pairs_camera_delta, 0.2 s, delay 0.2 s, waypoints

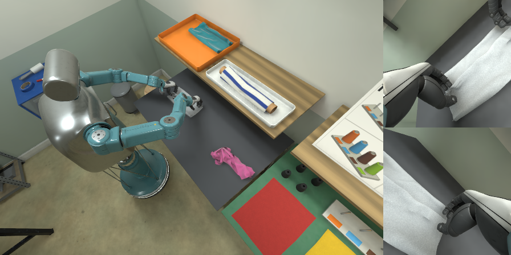R 30 -147 1287, 13 49 86, 74 -62 24, 24, tips 15 27 124, 21 67 125, 4 67 125. L -142 -266 1384, 13 49 86, -74 62 -25, 24, tips 15 -27 124, 21 -66 125, 5 -67 126. Base. Camera 1073, -13 -49 -86

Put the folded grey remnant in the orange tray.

R: position x=+0 y=-1 z=-1 grip=-1 thumb thumb_x=+0 thumb_y=+0 thumb_z=+0 index index_x=+0 index_y=+1 index_z=+0 middle middle_x=+0 middle_y=+0 middle_z=+0 | L: position x=+0 y=-1 z=-1 rotation rx=+0.4 ry=+0.5 rz=-0.1 grip=+1 thumb thumb_x=+0 thumb_y=+0 thumb_z=+0 index index_x=+0 index_y=+0 index_z=+0 middle middle_x=+0 middle_y=+0 middle_z=-1 | base forward=-1 left=+0 turn_left=+0.0
